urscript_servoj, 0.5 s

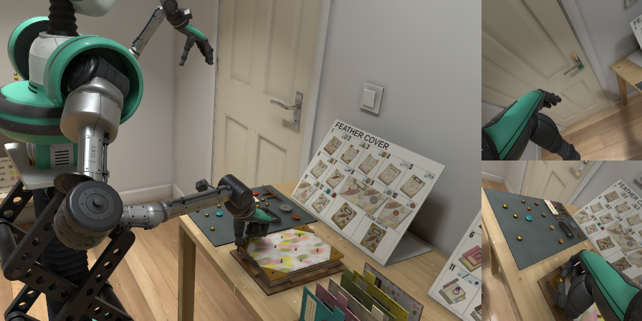R joints -37 47 21 121 61 -51 -19, 335 -356 34, -2 1 -100, 92 40 -1, 1, tips 18 35 106, 18 57 108, 7 45 63, -10 42 56, -22 42 51. L joints 59 30 -14 103 36 -112 20, 537 259 382, 0 0 -100, -100 0 0, 96, tips 15 12 123, 21 -106 124, 4 -106 125, -13 -107 122, -28 -104 102. Torso joints 321. Base. Camera -260 -1100 651, 56 74 -38, 81 -58 7
servoj([-0.6407, 0.8139, 0.3730, 2.1033, 1.0630, -0.8986, -0.3342]) # right
rq_move(252) # right
set_thumb([0.018, 0.035, 0.106]) # right
set_index([0.018, 0.057, 0.108]) # right
set_middle([0.007, 0.045, 0.063]) # right
set_ring([-0.010, 0.042, 0.056]) # right
set_little([-0.022, 0.042, 0.051]) # right
servoj([1.0211, 0.5313, -0.2380, 1.7947, 0.6244, -1.9530, 0.3408]) # left
rq_move(0) # left
set_thumb([0.015, 0.012, 0.123]) # left
set_index([0.021, -0.106, 0.124]) # left
set_middle([0.004, -0.106, 0.125]) # left
set_ring([-0.013, -0.107, 0.122]) # left
set_little([-0.028, -0.104, 0.102]) # left
set_torso([0.321])
set_base([0.000, 0.000, 0.0000])

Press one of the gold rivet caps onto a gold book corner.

servoj([-0.6298, 0.8106, 0.3485, 2.0814, 1.0568, -0.8815, -0.3450]) # right
rq_move(254) # right
set_thumb([0.019, 0.050, 0.097]) # right
set_index([0.021, 0.042, 0.098]) # right
set_middle([0.007, 0.044, 0.063]) # right
set_ring([-0.010, 0.043, 0.056]) # right
servoj([1.0234, 0.5299, -0.2403, 1.7911, 0.6231, -1.9520, 0.3405]) # left
set_base([0.000, 0.000, 0.0004])
